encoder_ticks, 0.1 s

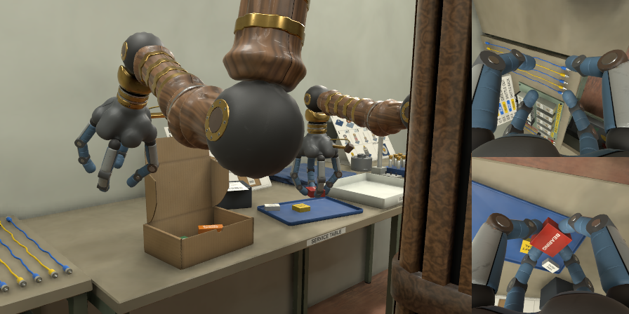R joints 9 3 8 95 -1 -97 -70, 540 -377 100, 0 -1 -100, 60 80 0, 41, tips 0 -30 178, 31 0 178, 0 31 179, -30 0 178. L joints -55 -20 48 124 7 -81 62, 568 283 241, 50 3 -87, -57 -74 -35, 70, tips 0 45 179, 45 0 179, 0 -44 179, -44 0 178. Torso joints 639. Base. Camera -329 709 442, 74 -65 -17, -66 -75 0
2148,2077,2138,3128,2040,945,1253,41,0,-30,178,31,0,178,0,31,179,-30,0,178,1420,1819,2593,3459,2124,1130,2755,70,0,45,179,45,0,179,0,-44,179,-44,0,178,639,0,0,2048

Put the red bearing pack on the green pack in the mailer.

2098,2056,2097,3157,2050,933,1379,27,0,-6,165,-3,-1,158,1,-4,158,2,0,158,1420,1819,2593,3459,2125,1130,2754,70,0,45,179,45,0,179,0,-44,179,-45,0,178,639,0,0,2048
